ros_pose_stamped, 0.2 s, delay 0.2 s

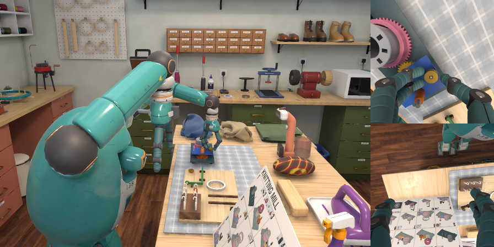R 307 -257 1218, 0 0 -100, 0 100 0, 126, tips 0 -75 146, 12 74 147, -12 74 147. L 439 443 962, 1 0 -100, 84 -54 1, 27, tips 0 23 145, 12 -22 146, -12 -21 146. Base. Camera 435 -989 1540, -9 95 -30, 100 9 1
right_pose: {position: {x: 0.3069, y: -0.2572, z: 1.2180}, orientation: {x: 0.001, y: 1.000, z: 0.002, w: 0.002}}
right_gripper: {position: 0.1261}
right_thumb: {thumb_x: 0.0000, thumb_y: -0.0749, thumb_z: 0.1456}
right_index: {index_x: 0.0115, index_y: 0.0737, index_z: 0.1467}
right_middle: {middle_x: -0.0115, middle_y: 0.0737, middle_z: 0.1467}
left_pose: {position: {x: 0.4391, y: 0.4427, z: 0.9621}, orientation: {x: 0.878, y: 0.478, z: 0.004, w: 0.002}}
left_gripper: {position: 0.0270}
left_thumb: {thumb_x: 0.0000, thumb_y: 0.0228, thumb_z: 0.1455}
left_index: {index_x: 0.0115, index_y: -0.0216, index_z: 0.1464}
left_middle: {middle_x: -0.0115, middle_y: -0.0210, middle_z: 0.1462}
base: {forward: 0.0000, left: 0.0000, turn_left: 0.000}

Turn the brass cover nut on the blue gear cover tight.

right_pose: {position: {x: 0.3068, y: -0.2569, z: 1.2179}, orientation: {x: 0.001, y: 1.000, z: 0.002, w: 0.002}}
left_pose: {position: {x: 0.4395, y: 0.4434, z: 0.9571}, orientation: {x: 0.739, y: 0.674, z: 0.002, w: 0.003}}
left_gripper: {position: 0.0177}
left_thumb: {thumb_x: 0.0000, thumb_y: 0.0178, thumb_z: 0.1455}
left_index: {index_x: 0.0115, index_y: -0.0162, index_z: 0.1464}
left_middle: {middle_x: -0.0115, middle_y: -0.0171, middle_z: 0.1462}
